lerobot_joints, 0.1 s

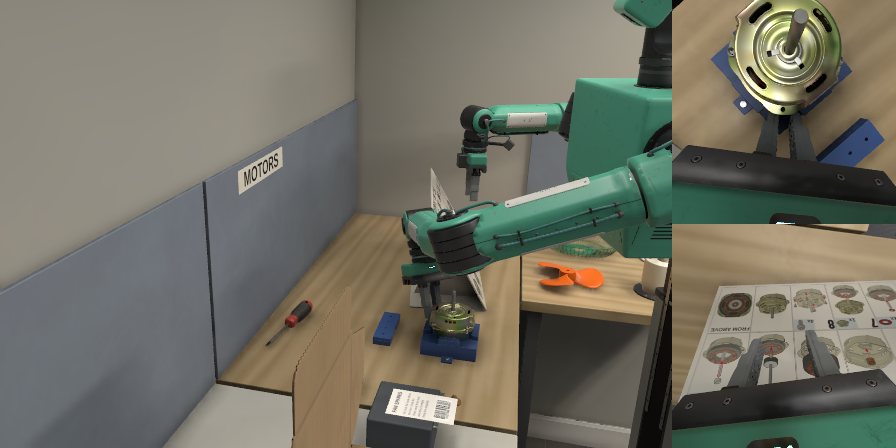R joints 106 118 -110 136 -99 92 -161, 267 -510 1072, 0 1 -100, 0 100 1, 50. L joints 68 -10 -102 75 -102 97 23, 422 -134 893, -14 34 -93, 92 39 1, 13. Torso joints 767. Base. Camera 660 1187 1563, -1 -95 -32, -100 1 0
{"right_j1.pos": 106.1, "right_j2.pos": 117.9, "right_j3.pos": -109.5, "right_j4.pos": 136.1, "right_j5.pos": -98.7, "right_j6.pos": 91.5, "right_j7.pos": -160.8, "right_grip.pos": 45, "left_j1.pos": 68.0, "left_j2.pos": -10.5, "left_j3.pos": -102.2, "left_j4.pos": 75.0, "left_j5.pos": -101.5, "left_j6.pos": 96.8, "left_j7.pos": 22.9, "left_grip.pos": 12, "t1.pos": 767.2, "forward.pos": 0.0, "left.pos": 0.0, "turn_left.pos": 0.0}

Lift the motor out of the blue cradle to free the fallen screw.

{"right_j1.pos": 106.1, "right_j2.pos": 117.9, "right_j3.pos": -109.5, "right_j4.pos": 136.0, "right_j5.pos": -98.7, "right_j6.pos": 91.5, "right_j7.pos": -160.9, "right_grip.pos": 45, "left_j1.pos": 67.8, "left_j2.pos": -10.5, "left_j3.pos": -102.4, "left_j4.pos": 74.9, "left_j5.pos": -101.7, "left_j6.pos": 96.6, "left_j7.pos": 22.9, "left_grip.pos": 12, "t1.pos": 767.2, "forward.pos": 0.1, "left.pos": -0.1, "turn_left.pos": 0.0}
